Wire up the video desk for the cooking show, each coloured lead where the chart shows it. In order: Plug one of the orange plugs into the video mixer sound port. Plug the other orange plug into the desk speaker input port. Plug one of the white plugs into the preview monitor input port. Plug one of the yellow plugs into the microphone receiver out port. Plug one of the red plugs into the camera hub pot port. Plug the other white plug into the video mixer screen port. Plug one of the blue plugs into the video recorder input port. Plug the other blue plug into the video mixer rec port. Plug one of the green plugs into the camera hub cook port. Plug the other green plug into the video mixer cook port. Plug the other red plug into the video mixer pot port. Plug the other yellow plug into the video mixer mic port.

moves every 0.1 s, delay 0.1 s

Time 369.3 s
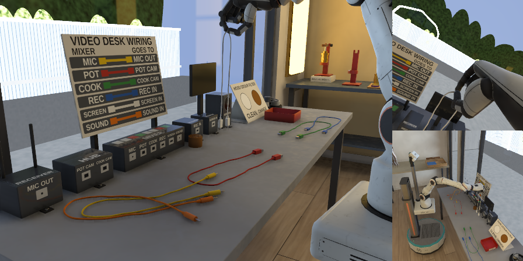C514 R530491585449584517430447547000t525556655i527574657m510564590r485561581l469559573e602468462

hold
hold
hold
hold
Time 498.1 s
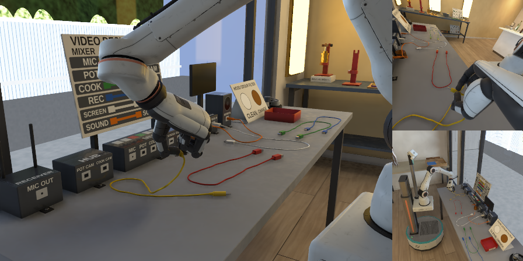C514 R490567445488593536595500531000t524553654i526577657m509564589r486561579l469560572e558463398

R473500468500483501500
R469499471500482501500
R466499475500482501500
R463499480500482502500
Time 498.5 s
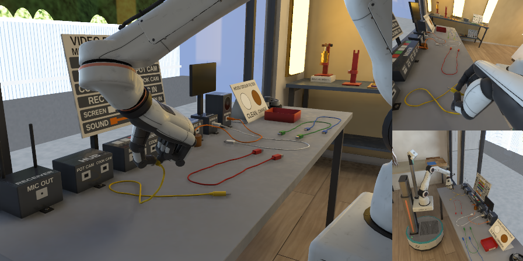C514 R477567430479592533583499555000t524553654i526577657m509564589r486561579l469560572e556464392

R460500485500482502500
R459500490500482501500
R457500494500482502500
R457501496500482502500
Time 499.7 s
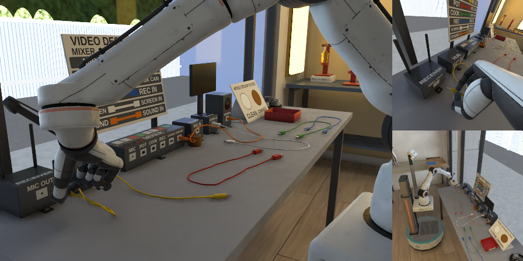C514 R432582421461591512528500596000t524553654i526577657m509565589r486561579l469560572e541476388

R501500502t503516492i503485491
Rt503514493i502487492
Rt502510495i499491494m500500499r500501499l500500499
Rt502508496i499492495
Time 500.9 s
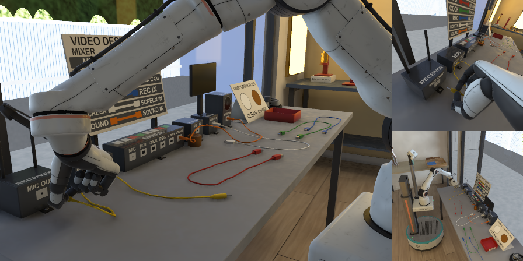C514 R430584422463592514534500594000t524553654i527578657m509565589r486562579l469560572e537480388

R490501502498513495500t502513494i502487493
R491501502499512495500t503515492i503486491
R492501502499511495500t503517491i503484490
R492500503499508497500t504519490i504482489
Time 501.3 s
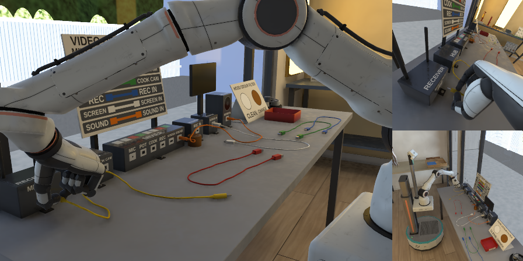C514 R426585423474595517552499585000t524553654i526577656m509565589r485561579l469560572e527494388

R492500504499505499500t503519490
R495499503t503520490i500481489
R498499502500501500500
Rt504517491i504483489
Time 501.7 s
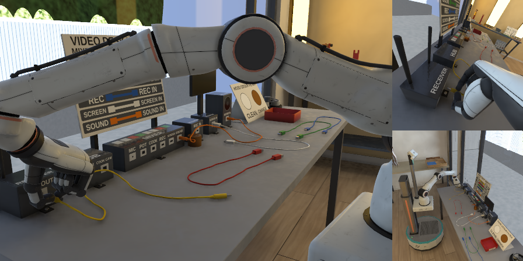C514 R423585424479596518559498581000t523553654i526577656m509565589r485561579l469560572e521505389

Rt503513494i503487492m500500499r500501499
Rt503509496i502491494m500500498l500500499
R501498501500498500500t502508497i502491495m500500499
R499499502499497500500l501500500
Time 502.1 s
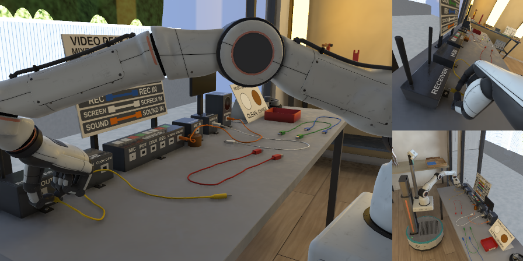C514 R423585424479596518560498580000t524553654i527577657m509565588r485562579l469560571e521505389

R498499503499497500500m500500501l501500501
R498499502
R498498501
R498498502t502509496r500499500
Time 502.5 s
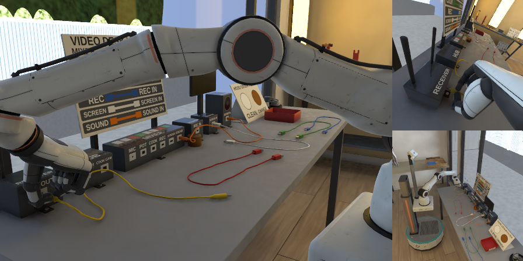C514 R422585425479596516557498582000t524553654i527577657m509565588r485562579l468560571e521505390

R499499502
R498499502
R499499502
Ri502490494
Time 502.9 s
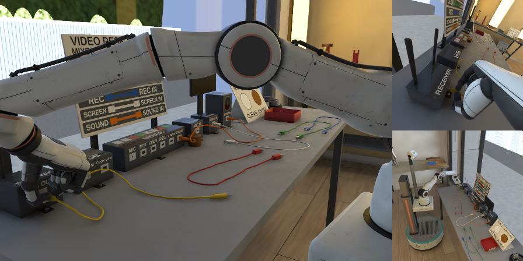C514 R420585426479596517557498582000t524553654i527578657m509565588r486561579l468560572e520507390

Rt503512495i502488493
Rt503514493i502486491
Rt504516492i503484490
R500499501t504518490i504482488
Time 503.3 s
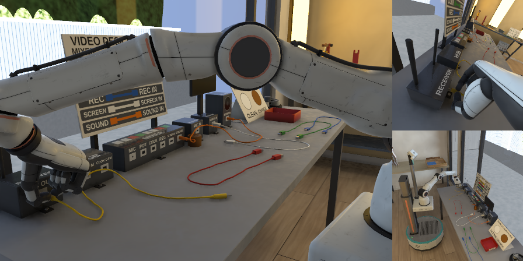C514 R420585426479596517557498582000t523553654i526578657m509565588r486561579l468560572e520507390

R499499502500501500500t504519490i504481488
R498499502
R497498503500501499500
R498498503
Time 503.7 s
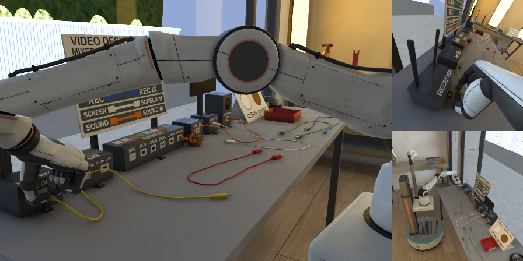C514 R419585426479596517557498582000t523553654i527577657m509565588r486561579l468560572e519509390

R497499503
R496498504499500500500
R496498504
R496499505500500500500
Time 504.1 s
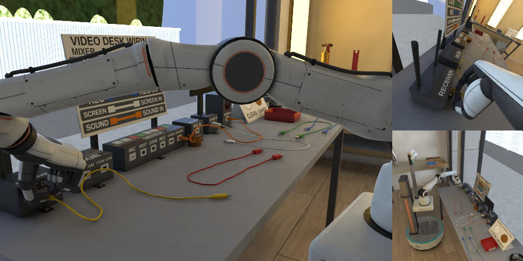C514 R419585426481597516558498581000t522554654i527578657m509565588r486561579l468560572e518513391

R495499505
R496499504
R496499504
R495499505
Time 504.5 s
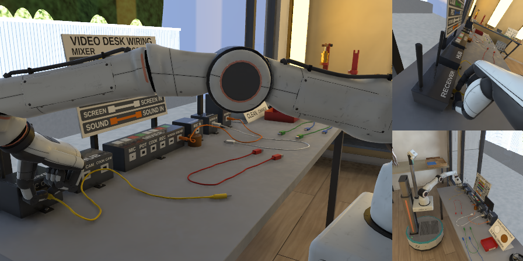C514 R418585427481597516559498581000t522554654i527578657m509565588r486561579l468560572e517516391

R494499506
hold
hold
hold
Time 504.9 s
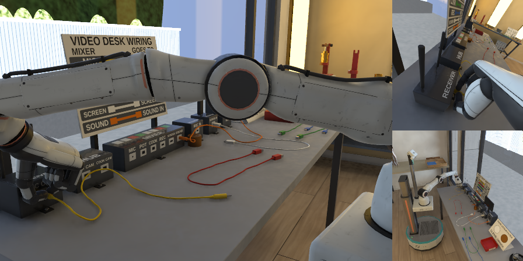C514 R417585428481597516559498581000t519554654i527578657m509565588r486561579l468560572e516519391

R500499502
R503499500
R505500499
R507500498
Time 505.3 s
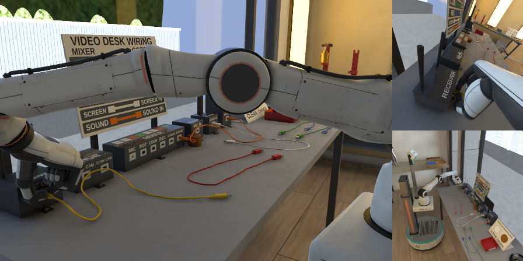C514 R417585428480597516558498581000t520554654i527578657m509565588r486561579l468560572e517516391

hold
R505499498
hold
hold
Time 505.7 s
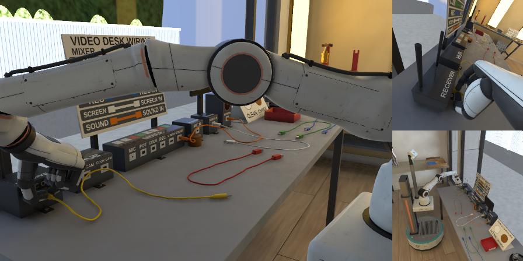C514 R418585427480597516558498582000t522553654i527577657m509565588r486561579l468560572e518513391

R502499500t503515493i502486492
R501499501t501505498i501495498
Rt500499500i500501500
R500500501t501498500
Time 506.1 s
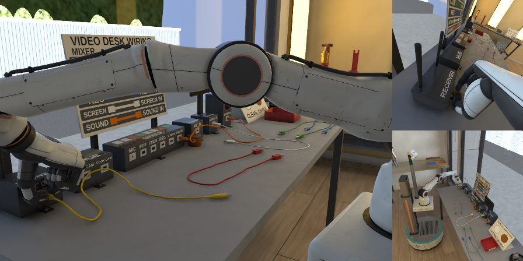C514 R418585427481597516558498581000t522553654i527577657m509565588r486561579l468560572e518514391

Rt501498500i500502500
R500500500t501498500i500502500
Rt500494500i499508500m500499503r500499502l500499502
R501499500t501493500i498510499m500498509l501496504
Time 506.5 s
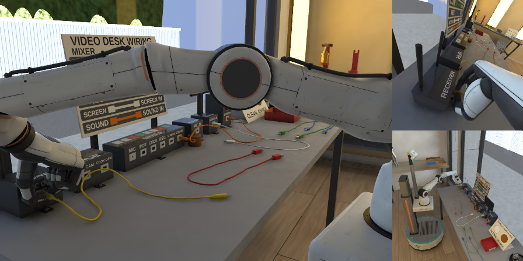C514 R418585427481597516558498581000t522551655i527580657m509565588r486561579l468560572e517515391

Rt501496500i498507499m500497510r500497508l501499506
Rt502500500i499502500m500498510r500498505l502497505
R502497500i499499500m500500508r500498509l501499507
R503490499i500498500m500500503r500499507l501499506
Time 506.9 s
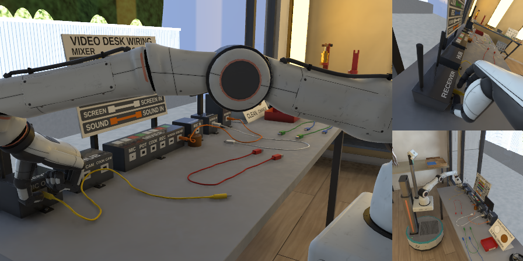C514 R417585428481597516558498581009t523545655i525589656m509561599r486558586l469557578e517515391

R506483498499500501500m500500503r500499506
R514482499499501502500i500499500m500500502l501500503
R522486500500502501500
R530494501500503500500r500500501
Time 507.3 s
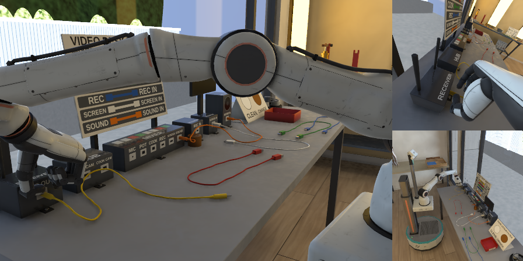C514 R420580427479597515559500581007t524546655i525587657m509561604r486557593l470556584e520507391

R534501502500504500500m500501501
R533509502500504500500
R527516501499504499500
R519526500499504498500
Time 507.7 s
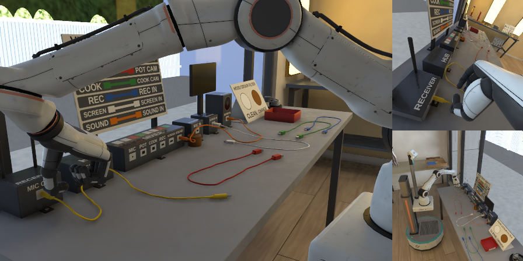C514 R433581428479596516562501578007t524546655i525587657m509562605r486557594l470555585e528492391

R513530498499503498500
R516525491500502498500
R523513485500501499500
R529504481
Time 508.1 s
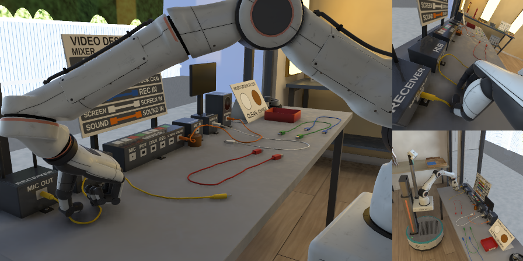C514 R440593426482597516566500575007t525546655i525587657m509562605r486557594l470555585e528492391

R532500481
R532499480
R532499480
R532499480
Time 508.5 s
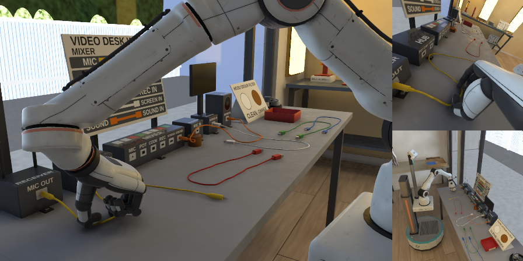C514 R453594418481597516566500575007t525546654i525587657m509562605r486557594l470555585e535482387

R535500479t495500500
R535500479t495501500
R533498480t499500500
R531498481
